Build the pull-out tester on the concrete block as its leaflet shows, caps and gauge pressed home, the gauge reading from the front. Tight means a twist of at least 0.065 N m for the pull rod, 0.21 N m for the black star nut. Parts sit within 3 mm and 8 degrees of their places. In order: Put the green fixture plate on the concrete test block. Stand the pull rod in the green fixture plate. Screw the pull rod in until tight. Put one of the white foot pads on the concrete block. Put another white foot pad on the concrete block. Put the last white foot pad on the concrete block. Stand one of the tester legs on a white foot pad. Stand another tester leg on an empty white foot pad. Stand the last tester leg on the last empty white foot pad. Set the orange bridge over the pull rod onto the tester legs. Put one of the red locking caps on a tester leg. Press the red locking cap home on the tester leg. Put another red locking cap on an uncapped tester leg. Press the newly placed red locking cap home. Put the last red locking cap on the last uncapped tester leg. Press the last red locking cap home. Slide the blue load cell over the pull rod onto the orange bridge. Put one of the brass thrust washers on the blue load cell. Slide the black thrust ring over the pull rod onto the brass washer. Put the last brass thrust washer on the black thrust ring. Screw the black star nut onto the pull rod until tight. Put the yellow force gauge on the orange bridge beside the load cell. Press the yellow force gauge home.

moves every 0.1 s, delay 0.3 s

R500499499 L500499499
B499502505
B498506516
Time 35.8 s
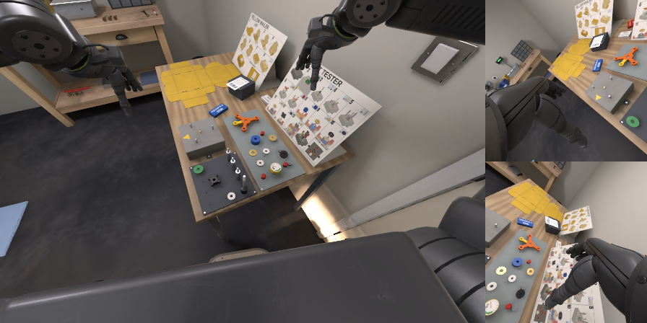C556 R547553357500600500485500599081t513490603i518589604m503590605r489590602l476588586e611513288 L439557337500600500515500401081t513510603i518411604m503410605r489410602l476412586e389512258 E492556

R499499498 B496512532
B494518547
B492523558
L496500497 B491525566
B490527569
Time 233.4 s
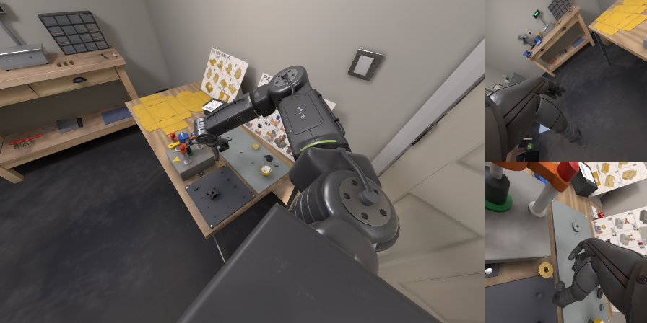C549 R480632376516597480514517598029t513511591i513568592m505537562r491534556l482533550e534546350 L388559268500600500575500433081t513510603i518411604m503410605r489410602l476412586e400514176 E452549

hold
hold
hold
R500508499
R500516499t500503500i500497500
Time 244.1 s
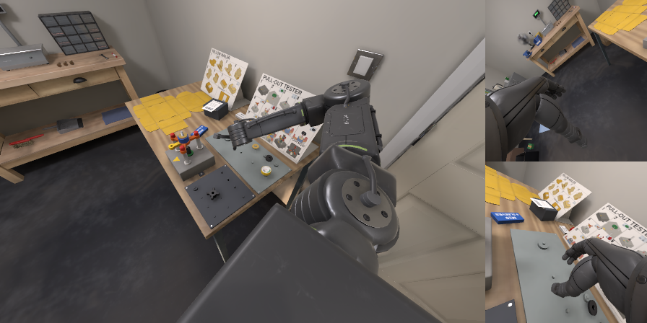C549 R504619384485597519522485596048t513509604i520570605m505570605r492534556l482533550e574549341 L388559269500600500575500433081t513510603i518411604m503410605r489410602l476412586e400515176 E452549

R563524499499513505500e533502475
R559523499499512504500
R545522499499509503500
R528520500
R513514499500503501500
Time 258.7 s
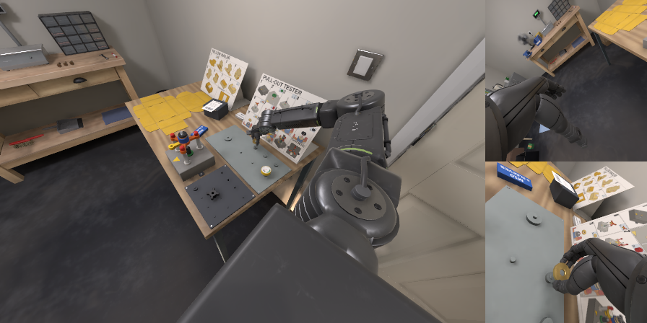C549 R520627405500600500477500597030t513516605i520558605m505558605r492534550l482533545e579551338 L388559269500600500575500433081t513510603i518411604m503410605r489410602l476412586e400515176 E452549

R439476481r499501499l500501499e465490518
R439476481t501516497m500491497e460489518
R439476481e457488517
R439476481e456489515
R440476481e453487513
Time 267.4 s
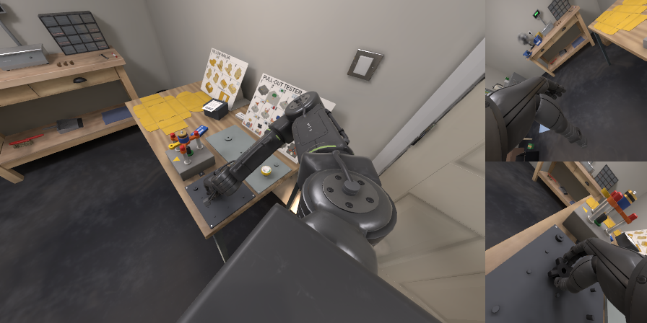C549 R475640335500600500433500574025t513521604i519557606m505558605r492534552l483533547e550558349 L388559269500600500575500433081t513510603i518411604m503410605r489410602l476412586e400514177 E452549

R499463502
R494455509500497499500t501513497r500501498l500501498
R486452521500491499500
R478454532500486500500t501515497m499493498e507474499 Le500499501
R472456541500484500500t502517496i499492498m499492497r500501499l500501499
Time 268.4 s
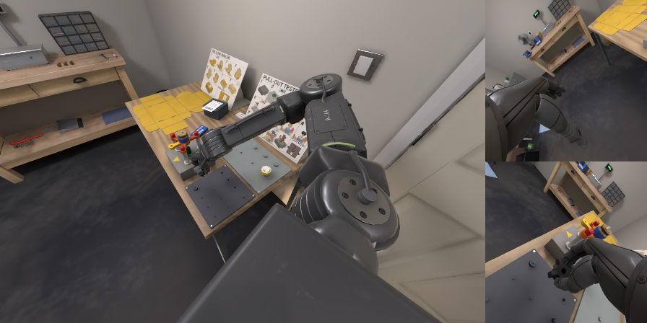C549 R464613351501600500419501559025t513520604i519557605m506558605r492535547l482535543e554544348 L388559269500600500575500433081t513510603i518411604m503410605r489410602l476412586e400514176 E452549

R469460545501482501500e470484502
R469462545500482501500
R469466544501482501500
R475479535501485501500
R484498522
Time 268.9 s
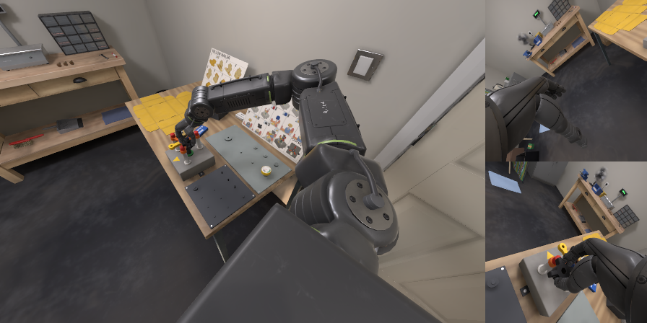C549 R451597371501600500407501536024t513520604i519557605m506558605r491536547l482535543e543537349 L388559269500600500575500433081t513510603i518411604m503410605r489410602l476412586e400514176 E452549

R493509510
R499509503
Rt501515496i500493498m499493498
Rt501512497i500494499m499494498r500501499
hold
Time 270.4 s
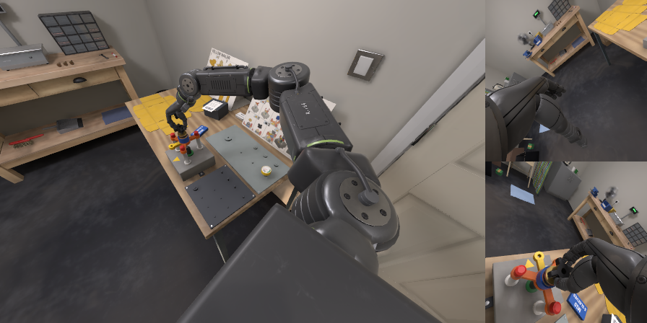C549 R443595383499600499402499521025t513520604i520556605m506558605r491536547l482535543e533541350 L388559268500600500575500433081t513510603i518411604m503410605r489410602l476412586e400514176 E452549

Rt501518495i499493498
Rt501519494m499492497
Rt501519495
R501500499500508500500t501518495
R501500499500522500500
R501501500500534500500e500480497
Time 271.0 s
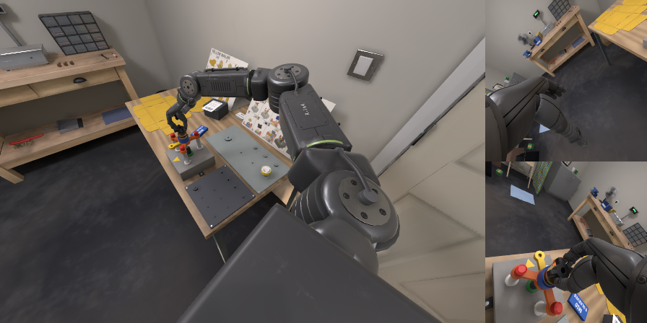C549 R442595383499600499402499521024t513520604i519556605m505557605r491536547l482535543e533542350 L388559269500600500575500433081t513510603i518411604m503410605r489410602l476412586e400514177 E452549

R501501500500541500500
R501500500500544500500
R502500500500545500500
R502500499501545500500
R502500499501545500500t504518495e473490495
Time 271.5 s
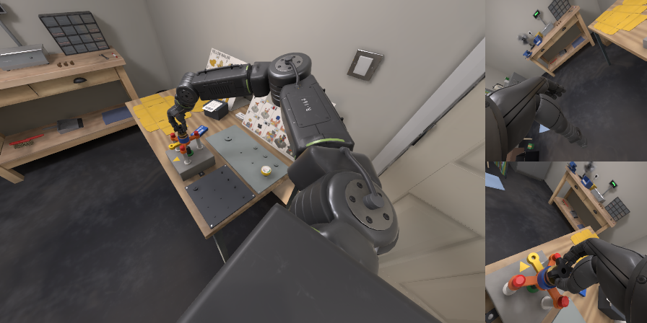C549 R443596383499600499421500561024t511520604i519556605m505558605r491536547l482535543e532535349 L388559269500600500575500433081t513510603i518411604m503410605r489410602l476412586e400514177 E452549

R501500500501538500500t502509498i500497499m500496499
R501500500500524499500t499500500i500499500m500499500
R500500501t500499500i500501500m500501500
R500500501t500499500i500502500m500502500
R500499502t501499500i500503500m500502500
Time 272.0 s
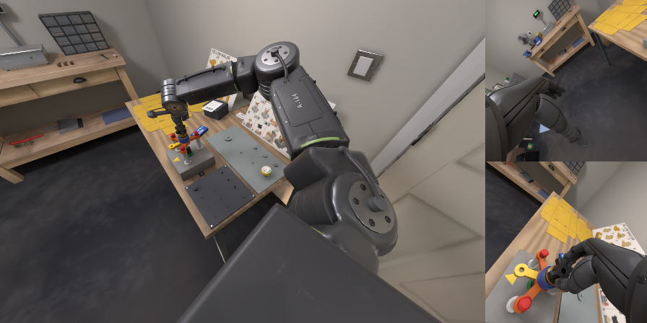C549 R443596383499600500466500594025t511519604i519556605m506558605r491536547l482535543e524531347 L388559269500600500575500433081t513510603i518411604m503410605r489410602l476412586e400514177 E452549

R500498502t501499500i500504500m500503500
R499498502t502493499i500509500m500508500r500499503l500499503
R499498502t502489499i500512500m500511500
R499498502t503489499r500498506l501498505
Rt501495500r500500503l500500503
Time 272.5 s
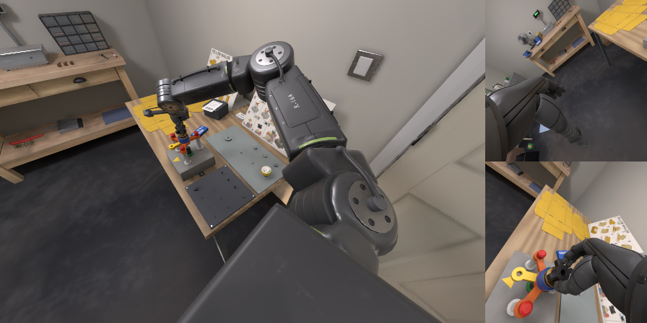C549 R443596384500600499469501595036t511514604i519561605m506563605r491536547l482535543e522531347 L388559268500600500575500433081t513510603i518411604m503410605r489410602l476412586e400514176 E452549

R495499501t500500501i501502501r500501503l500500503
R487499500t500502501r500500502
R481499504r500500502
R479499510
R484500518t502503500r500499501l501500501
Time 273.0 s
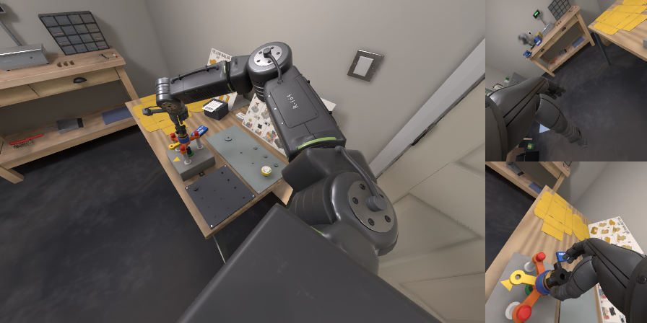C549 R440595385500600499469501595053t512506604i520571606m506571605r491535553l481534548e520532346 L388559268500600500575500433081t513510603i518411604m503410605r489410602l476412586e400514176 E452549

R493500524t503504500r500499501
R505500525t503506500
R515500522t502507500l500499501e505503502
R523500514t500507500e515498504
R527499505t498507500
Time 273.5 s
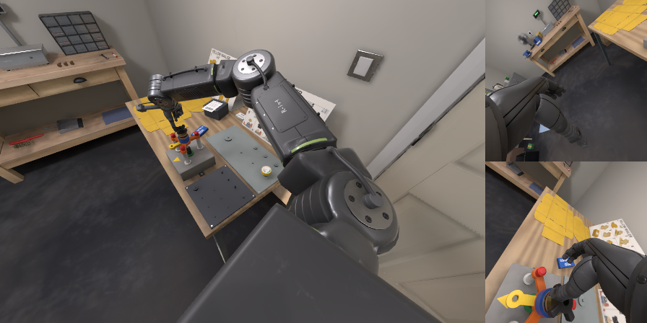C549 R435595392500600499469501595056t514503604i520571606m506571605r491534555l482534550e513535345 L388560269500600500575500433081t513510603i518411604m503410605r489410602l476412586e401514177 E452549

R527499495t496505500
R524499485
R515500477t495498500
R505500473t495495500
R493500474t496493500
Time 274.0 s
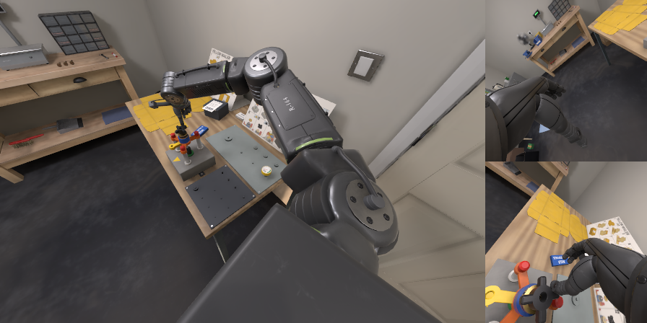C549 R444595394500600500469500595045t515514604i520571606m506571605r491534555l482533550e522533347 L388559268500600500575500433081t513510603i518411604m503410605r489410602l476412586e401514176 E452549

R483500478t498492500
R477500487t501492500e476498494
R474500497t503493501
R476499508t505495501
R481499517t507498501
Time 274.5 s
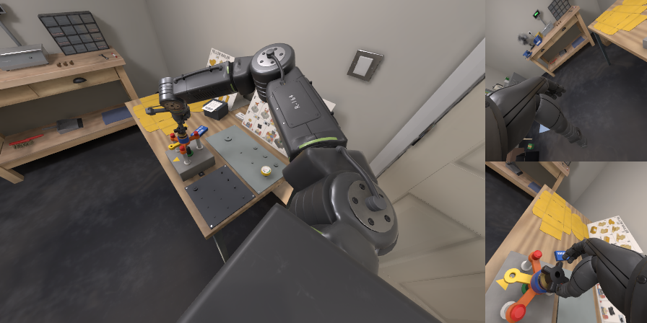C549 R442596385500600500469500595050t507508604i520571606m506571605r491534555l482533550e521532347 L388559268500600500575500433081t513510603i518411604m503410605r489410602l476412586e400514176 E452549

R491499523t508502501
R502500525t507505500
R512500523t504507500
R522500517t501508500
R526500507t498508500
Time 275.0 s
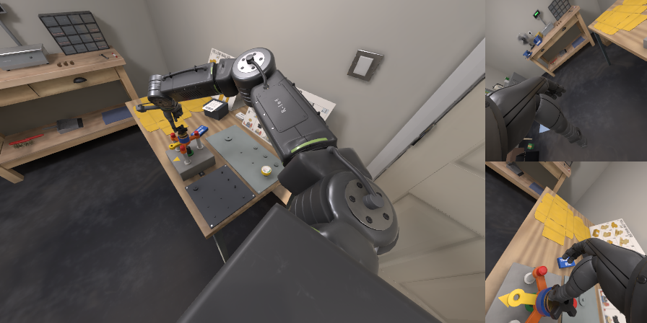C549 R435595392500600499469501595059t515500604i520571606m506571605r491534555l482533550e513534345 L388559269500600500575500433081t513510603i518411604m503410605r489410602l476412586e401514177 E452549

R528500497t496507500
R525500487t494503500e524492504
R518500478t492499500
R507500473t493496500
R496500473t495494500
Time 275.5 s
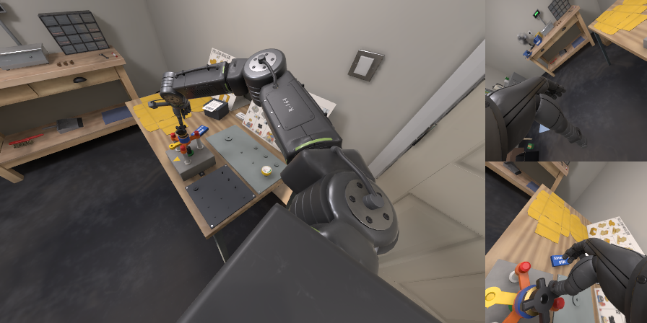C549 R444596394500600500469500595046t518513604i520571606m506571605r491534555l482533550e522534347 L388559268500600500575500433081t513510603i518411604m503410605r489410602l476412586e401514176 E452549

R486499478t498493500
R477499485t500492500
R474499495t502493500
R475499505t504495500
R481500515t506498500
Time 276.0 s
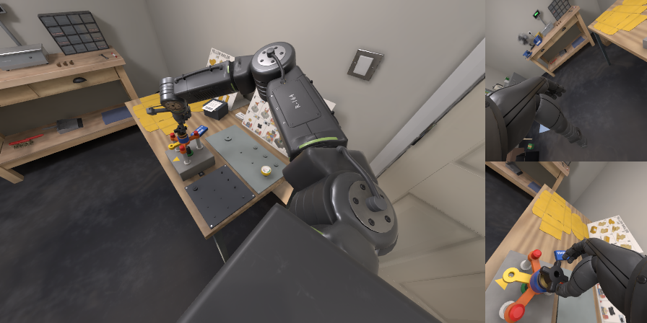C549 R442596385500600500469500595050t507509604i520571606m506571605r491534555l482533550e522532347 L388559268500600500575500433081t513510603i518411604m503410605r489410602l476412586e400514176 E452549

R489499522t507501501
R499500525t507503501
R510500524t505505501e499504501
R519500518t502507501
R526499510t499508500
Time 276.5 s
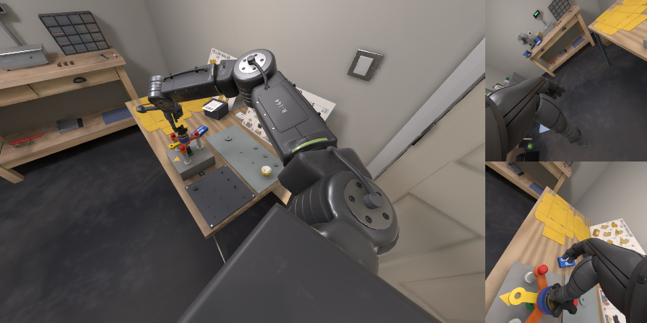C549 R435596391500600499469501595059t513500604i520571606m506571605r491534555l482533550e513535345 L388559269500600500575500433081t513510603i518411604m503410605r489410602l476412586e401514177 E452549

R528500499t496507500
R527500489t494505500
R520500480t492501500
R510500474t493497500
R498500473t494494500
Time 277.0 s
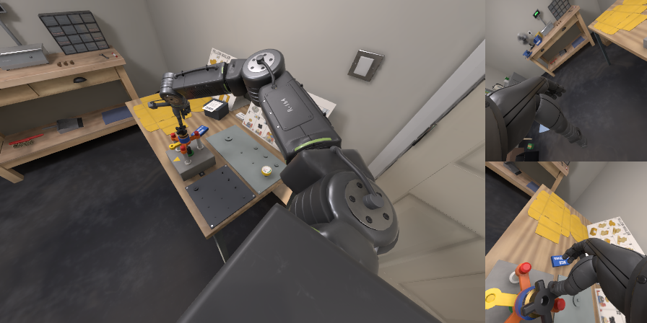C549 R444596395500600500469500595046t518513605i520571606m506571605r491534555l482533550e522534347 L388559268500600500575500433081t513510603i518411604m503410605r489410602l476412586e401514176 E452549

R487500476t497493500e488494496
R479500483t500492500e480498495
R475499492t502492499e473501494
R475499503t504494500e473506494
R479499513t506497500e473508494
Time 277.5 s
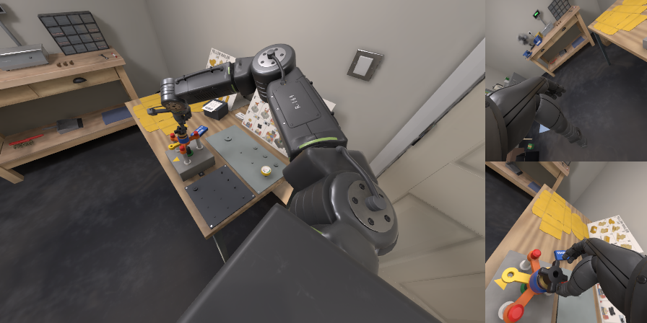C549 R442596385500600500469500595049t507510604i520571606m506571605r491534555l482533550e522532347 L388559268500600500575500433081t513510603i518411604m503410605r489410602l476412586e400514176 E452549

R487499521t507500500
R496499525t507503500
R507500524t505505500
R518500520t502506500
R525500512
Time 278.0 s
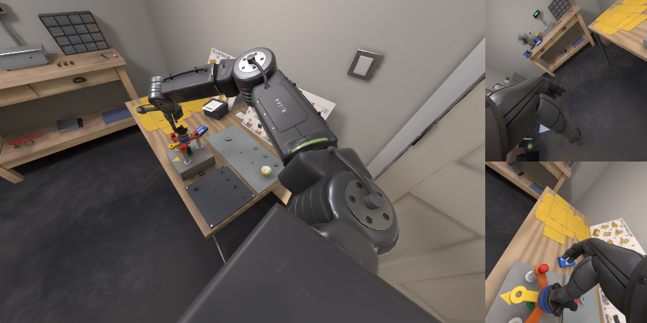C549 R435596391500600499469501595057t513502604i520571606m506571605r491534555l482533550e513534345 L388559269500600500575500433081t513510603i518411604m503410605r489410602l476412586e401514177 E452549

R528500502t498505501
R526500491t495504501
R520500481t493501501e521492503
R511500477t493497500
R504500479t494494500
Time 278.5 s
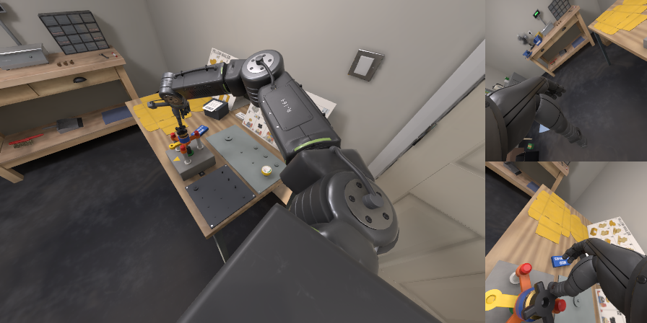C549 R443596395500600500469500595047t518512604i520571606m506571605r491534555l482533550e521534347 L388559268500600500575500433081t513510603i518411604m503410605r489410602l476412586e401514176 E452549

R498500482t496492500
R493500485t499492500
R492499489t502492500
R494499492t505490500
Rt508489500
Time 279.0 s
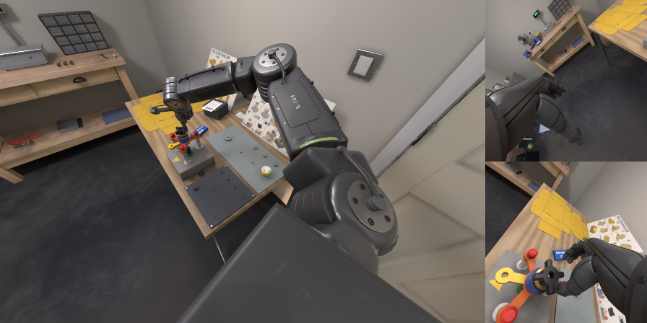C549 R445596388500600500469500595046t507512604i520571606m506571605r491534555l482533550e524532347 L388559268500600500575500433081t513510603i518411604m503410605r489410602l476412586e400514176 E452549

Rt511488500
Rt512487500
Rt514486500
Rt515485500
Rt516485499
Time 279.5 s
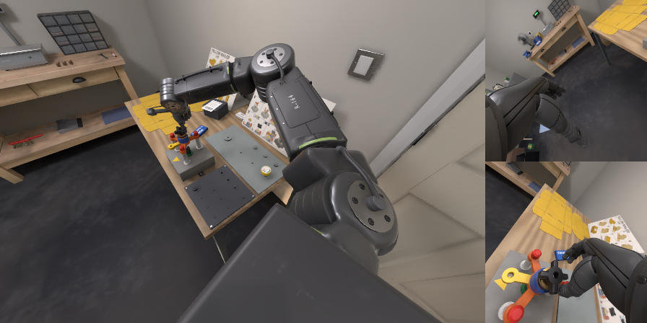C549 R444597386500600499469501595047t505512604i520571606m506571605r491534555l482533550e523532347 L388559268500600500575500433081t513510603i518411604m503410605r489410602l476412586e400514175 E452549

Rt517485499
Rt517485499
Rt517485499
Rt518485498
hold
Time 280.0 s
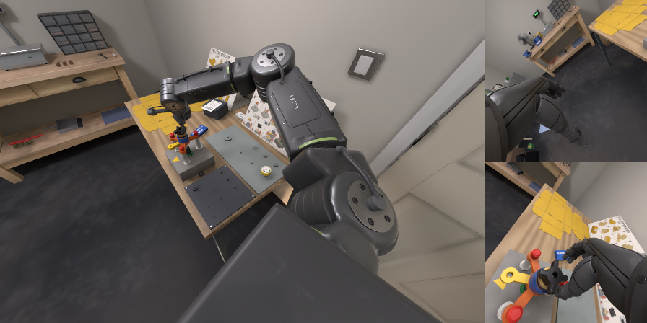C549 R444597386500600499468501595050t509509604i520571606m506571605r491534555l482533550e523532346 L388559268500600500575500433081t513510603i518411604m503410605r489410602l476412586e400514175 E452549

Rt517486498
Rt515486498
R496498493
Rt514486498
R497498494t514487497
R501498499t514487497
R505496503t513485497i500503499m500503500
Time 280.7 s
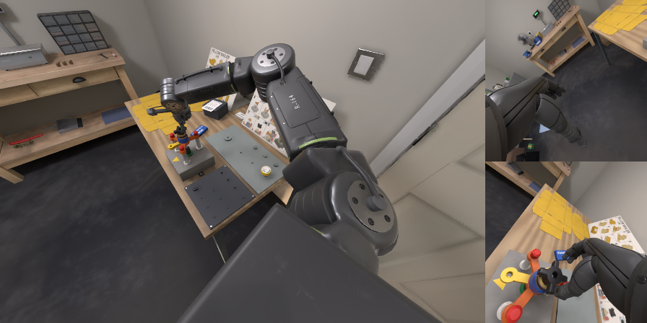C549 R444597386500600499468501595051t510508604i520571606m506571605r491534555l482533550e523532346 L388559268500600500575500433081t513510603i518411604m503410605r489410602l476412586e400514175 E452549

R505489504500500500500t509486497
R505482501500497500500t508489498i500502500
R510483500500488500500t503493498
R517489499500478500500t502496499e531497502
R527498499500470501500t496507502
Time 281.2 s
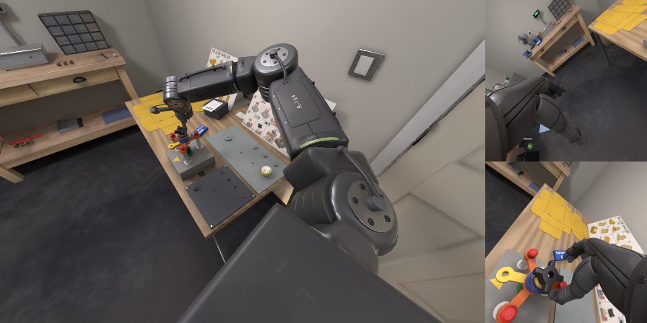C549 R446594389500600499467501594065t516497602i520574605m506574605r491534555l482533550e526532347 L388559268500600500575500433081t513510603i518411604m503410605r489410602l476412586e400514176 E452549

R535505499500465501500t496510503
R544514496500464501500
R551521494500464500500t499505501
R557527490500466500500t498502501
R560530487500468500500
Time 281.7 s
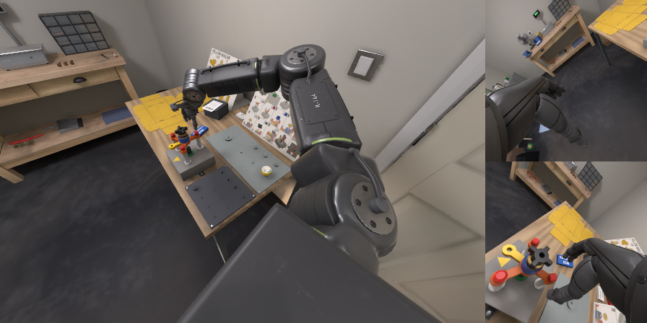C549 R457594388500600500432500573059t514502604i520574606m506574605r491534555l482533550e544534349 L388559268500600500575500433081t513510603i518411604m503410605r489410602l476412586e400514176 E452549

R562530484500472501500t499501500
R563529481500475500500
R564526478499479500500
R564525476499483500500
R563524474499488500500
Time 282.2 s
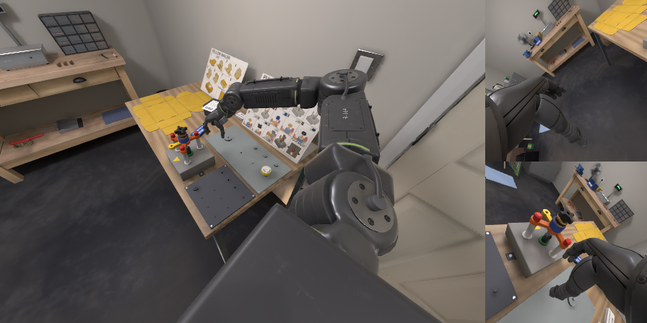C549 R482606383500600501407500536057t513505605i520574606m506574605r491534555l482533550e569545343 L388559268500600500575500433081t513510603i518411604m503410605r489410602l476412586e400514176 E452549

R562524472499492500500
R562525470499495499500e543520460
R561526470499497499500
R558526470499497499500
R554525471499497499500
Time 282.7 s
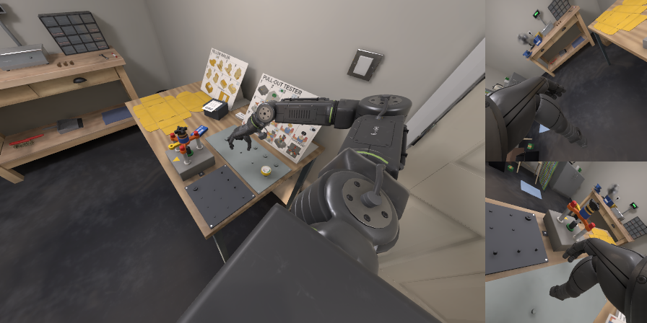C549 R508617373499600500402499519057t513505604i520574606m506574605r491534555l482533550e590553329 L388559269500600500575500433081t513510603i518411604m503410605r489410602l476412586e400514176 E452549

R544520476499497499500
R532515482500496500500
R518508489
hold
hold
